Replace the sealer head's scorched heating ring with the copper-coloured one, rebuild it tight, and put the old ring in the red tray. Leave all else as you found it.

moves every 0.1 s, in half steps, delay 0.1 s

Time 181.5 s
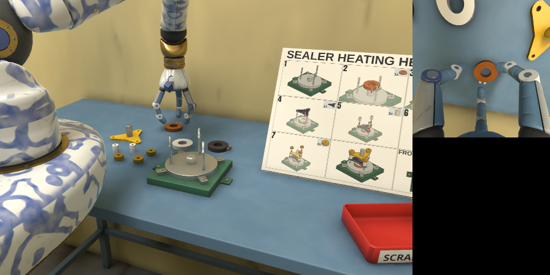C523 R475588503500600499416500555060t500462647i533519647m467519647e479487432

hold
hold
hold
hold
R501500498500484500500
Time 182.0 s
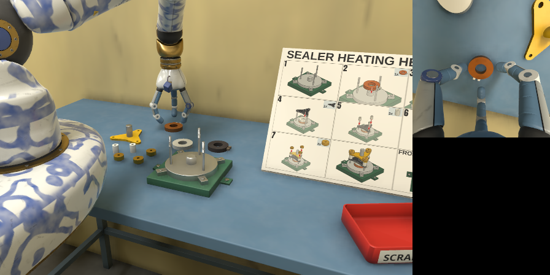C523 R474588504500600500414500552060t500462647i533519647m467519647e479487433

R501498498500466500500
R501498498500446500500
R501498498500436500500
R501498498500444500500e512512492
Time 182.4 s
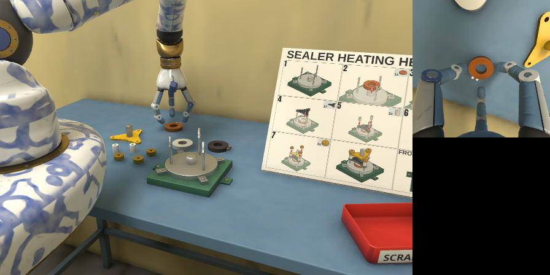C523 R474588504500600500403500524060t500462647i533519647m467519647e481488432

R501500498500462500500
R500500500500480500500
hold
hold
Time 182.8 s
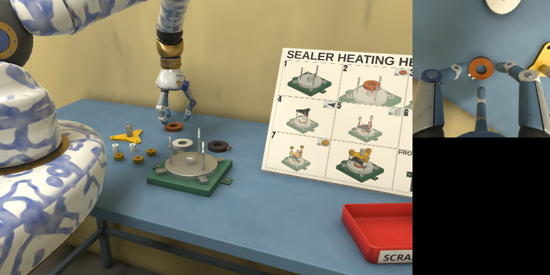C523 R474588504500600500400500500060t500462647i533519647m467519647e482489431

hold
hold
R500510500499498502500
R500522500499496502500
R500528500
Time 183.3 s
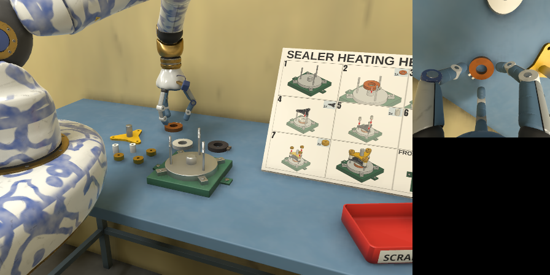C523 R475589504500600499400500499060t500462647i533519647m467519647e482491431

R498524499
R501514498
hold
hold
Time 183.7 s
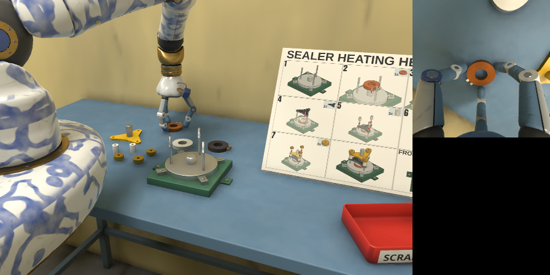C523 R475593504500600499400500498060t500462647i533519647m467519647e482493432

hold
R500500500
R500504500
R500508500
R500508500
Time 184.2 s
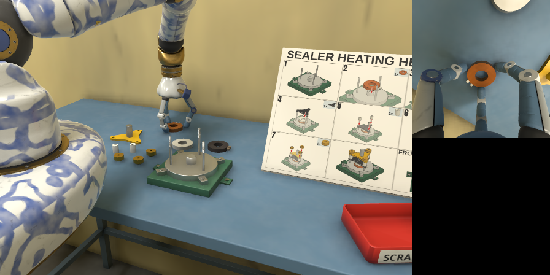C523 R475594504500600499400500498060t500462647i533519647m467519647e482493432

R500500500
Rm499500500
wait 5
Rt500505500i495497500m504498500
hold
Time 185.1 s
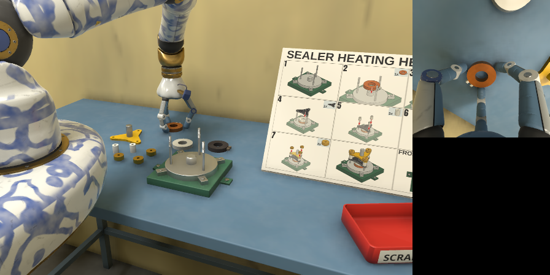C523 R475594504500600500400500498059t500463647i533519647m468519647e482493432

Rt500505500m504498500
Rt500505500i495497500m504498500
Rt500505500i500500499m504498500
Rt500502499i497498499m503498499
Rt500504498i492495497m507496497
Rt500507497i487493496m511493496
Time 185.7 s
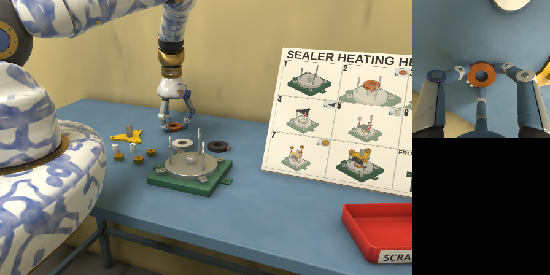C523 R475594504500600500400500498050t500468646i529517647m471517646e482493432

R498492499t500509497i487493496
R498478499503500499500
R500458500i489493497
R501440498
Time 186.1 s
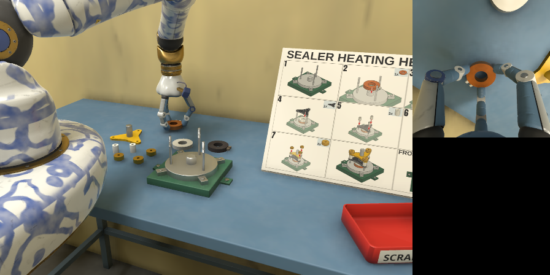C523 R474590504500600501400500498048t500468646i528516646m471516646e482490431

R501438498
R500446500
R500464500
hold
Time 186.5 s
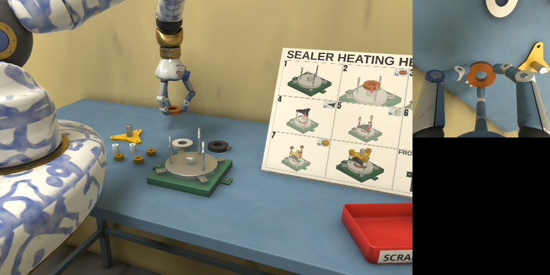C523 R474579504500600501400500498048t500468646i528516647m471516646e481483429

hold
hold
R501498498
R502494486500510500500
R506490468500522500500
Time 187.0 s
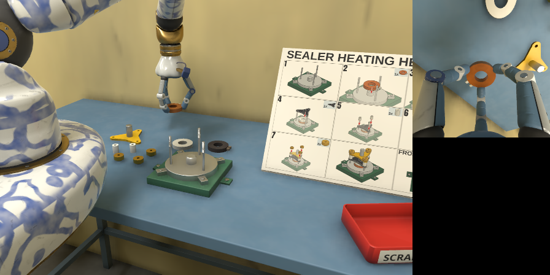C523 R475578503500600501400500499048t500468646i528516647m471516646e482482428

R512484440500538500500
R518480418497552501500e519446440
R522474400497562501500
R523472392497568501500
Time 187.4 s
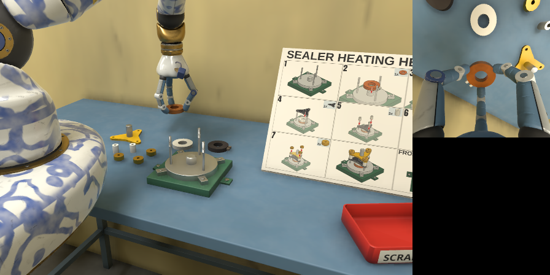C523 R478575489500600500405500530048t500468646i528516647m471516646e485471416

R524470386497572501500
R524470386497574501500i490492496m511495497
R526470386497574501500
R526472386497574501500
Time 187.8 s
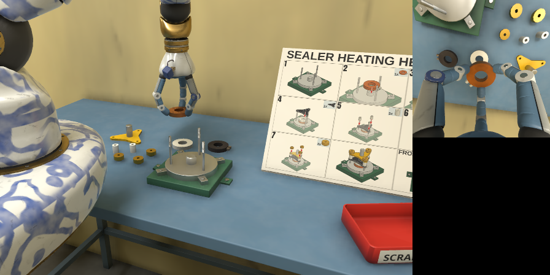C523 R483569466500600500433500574048t500468646i528516647m472516646e481454400

R524476386497574501500e465444427
R523480387497572501500e463450432
R521486402498562499500e465462447
R518498418498554499500e472474461
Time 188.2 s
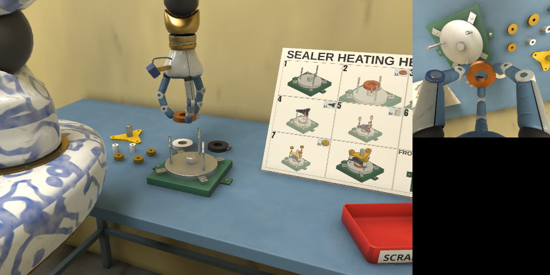C523 R488565442500600500479500598048t500468646i529515647m472516646e473443385

R512522444499536502500e495496487
R508546468499520502500i489494496m509494497e518514508
R504558486
R500558496498504499500
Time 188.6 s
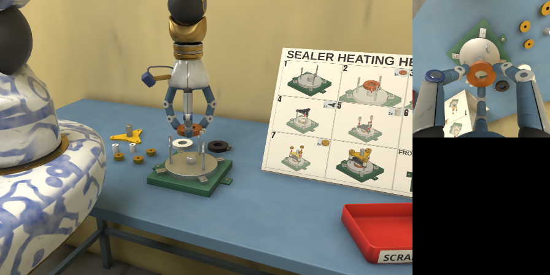C523 R491571432500600500503500600048t500468646i528516647m472516646e475445385

R499544497
R498530499
R498512499
hold
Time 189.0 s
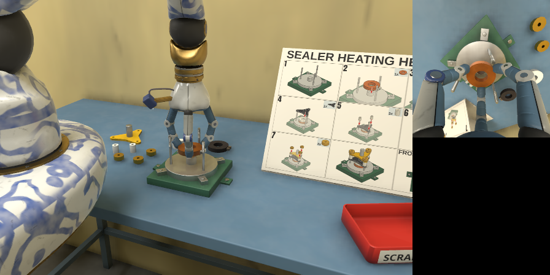C523 R491580431500600499503501600048t500468646i528516647m472516646e478448390

R500498500
hold
hold
R504500502
R505502502502500501500
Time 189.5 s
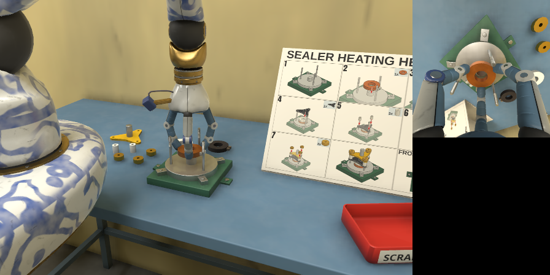C523 R491580431500600499503501600048t500468646i528516647m472516646e478448390

R504504502
R500506500
R498508499
R501508498
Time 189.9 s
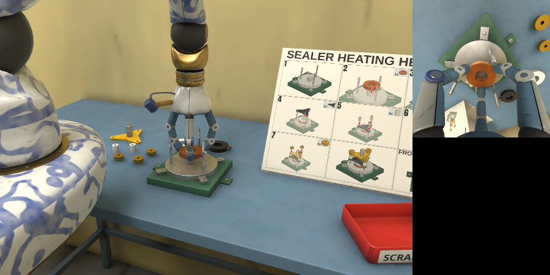C523 R491582432500600500503500600048t500468646i528516647m472516646e479450391

R501508498
R500508500
hold
hold
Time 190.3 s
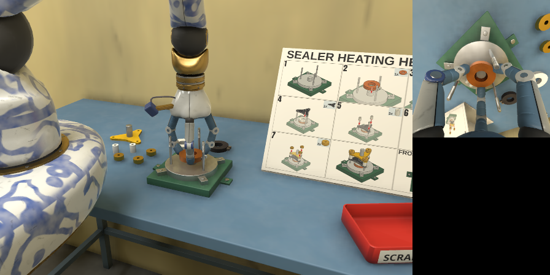C523 R491583432500600500503500600048t500468646i528516647m472516646e480451392

hold
R500506500
R500514500
R500514500
R498512499t500506498i492494497m507495498
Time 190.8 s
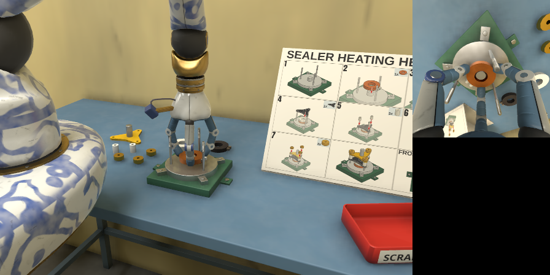C523 R491585431500600500503500600048t500468646i528516647m472516646e481452393

Rt500502499i497498499m502498499
R500502500t500499500i501500500m499500500
Rt500499500i501501500m499501500
Rt500499500i502501500m499501500
Rt500498500i502502500m498502500
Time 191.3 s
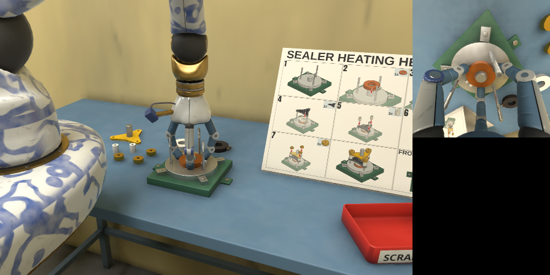C523 R491586431500600500503500600052t500466646i530517646m470517646e481452394

Rt500497500i503502500m497502500
Ri503502500m496503500
Ri503502500
Ri503502501
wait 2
R500482500m501500501
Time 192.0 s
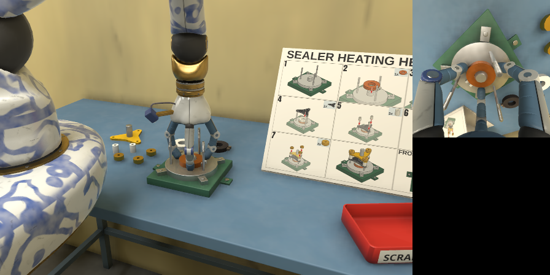C523 R491586431500600500503500600060t500463646i533519647m467519646e481452394

R500460500m501499500
R500436500m501499500
R499424502i499500499
R498422508t500499500
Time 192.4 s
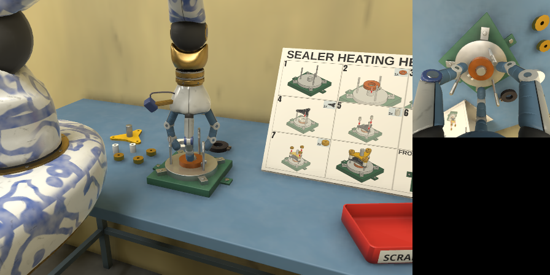C523 R491576432500600500503500600060t500463646i534520647m467519646e475445387

R497434521e472476474
R494460548e494496504
R489488572e512514536
R484514594500502500500e525530562
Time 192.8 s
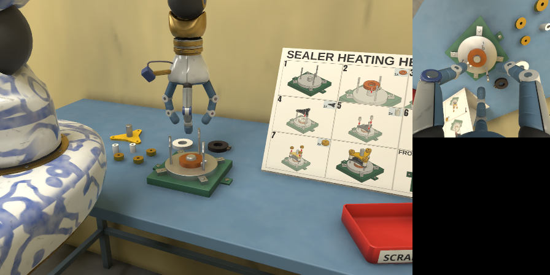C523 R490565438500600500503500600060t500462646i533519646m467519646e473443387

R481532604
R482550602
R483564595
R486570584
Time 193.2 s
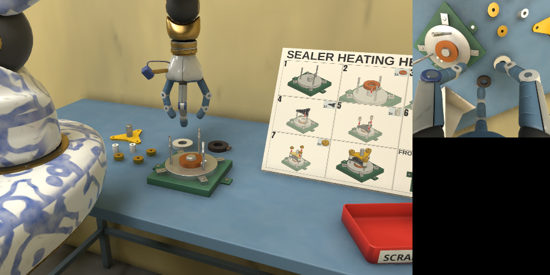C523 R486573459500600499504501600060t500462646i533519646m467519646e478455405

R487568571
R491554544
R495540520
R499522506
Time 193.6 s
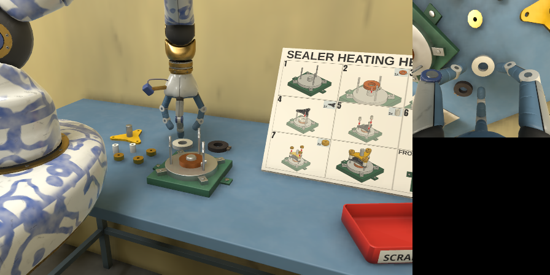C523 R483586472500600499504501600060t500462646i533519646m467519646e480465417

R501508503
hold
hold
hold
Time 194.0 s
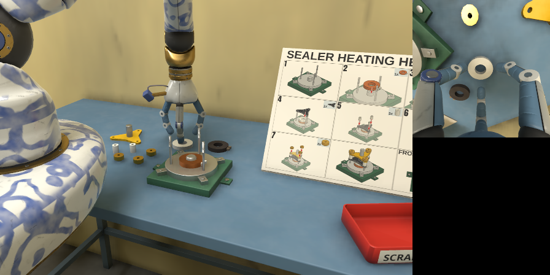C523 R483588473500600500504500600060t500462646i533519646m467519646e480466417

R501510498
R501522498
R500526500
R500520500
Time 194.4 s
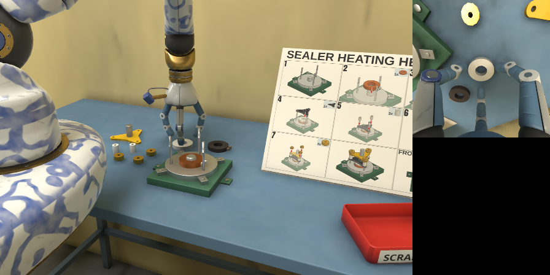C523 R484591472500600500504500600060t500462646i533519646m467519646e481468419

R498512499
hold
R500500500
hold
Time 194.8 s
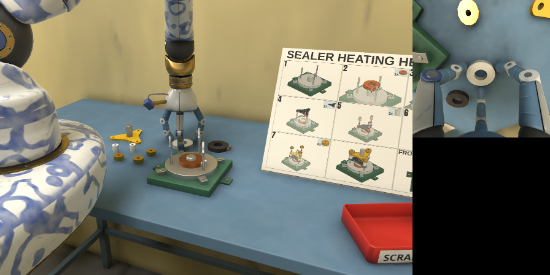C523 R483593472500600500504500600060t500462646i533519646m467519646e481469419

hold
R500502500
R500506500
R500508500
R500508500
R500500500
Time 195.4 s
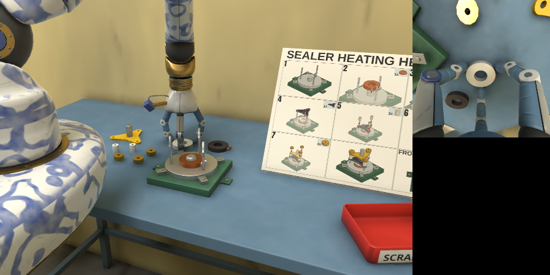C523 R483594472500600500504500600060t500462646i533519646m467518646e481469420

Ri500500501m500501501
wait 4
Rt500501500i498499500m501500500
Rt500504500i496497500m505498500
hold
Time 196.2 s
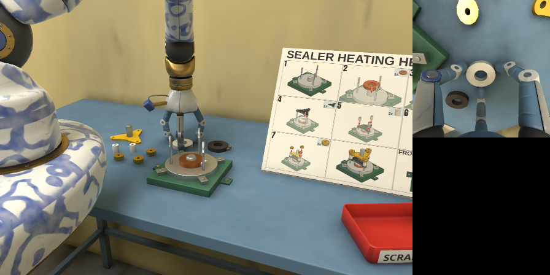C523 R483594472500600500504500600059t500462646i533519647m468519647e481469420

Rt500504500i496497500m504497500
Rt500504500i495497500m504497500
Rt500501500m504497500
Ri498499500m502499500
Rt500504499i494497498m506497498
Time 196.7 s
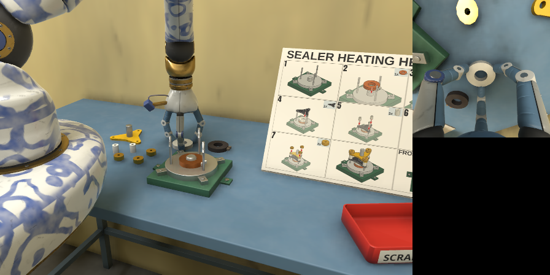C523 R483594472500600500504500600048t500467646i527516646m473516646e481469420

Rt500508497i490495496m510494496
Rt500510497i488493495m512493495
R501500498i489494496m511494496
R501492498i490494497
R500484500497500501500
R500472500
R500464500
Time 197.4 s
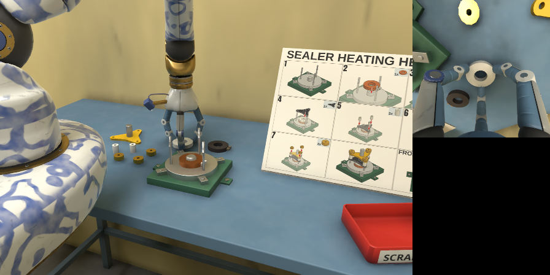C523 R483592472500600499504501600048t500467646i527516646m473516646e480468419

R500464500
R500470500
R500482500i490493497m509493497
hold
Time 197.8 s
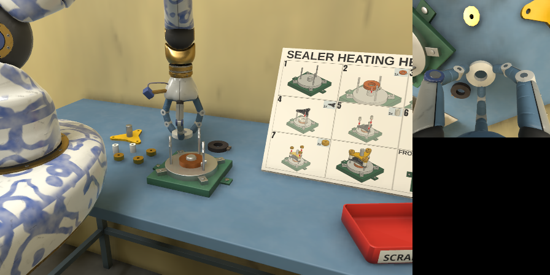C523 R483585472500600499504501600048t500467646i527516646m473516646e479464416

hold
hold
R503486484
R505468465
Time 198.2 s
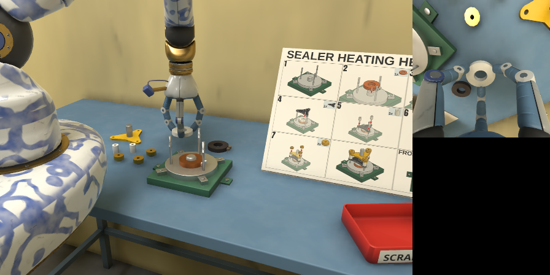C523 R484584471500600499504501600048t500467646i527516646m473516646e479463415

R510446441
R513430423
R516428406500500500500
R517434396
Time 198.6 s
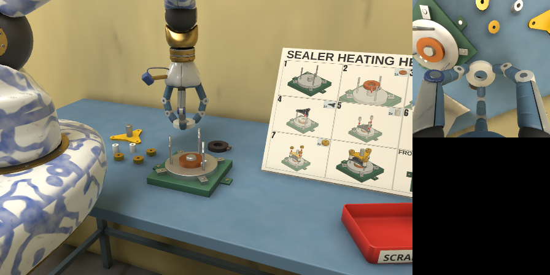C523 R487571456501600500504500600048t500467646i527516646m473516646e475450400

R519456392e475452410
R519480396499500502500
R515512419
R508538449
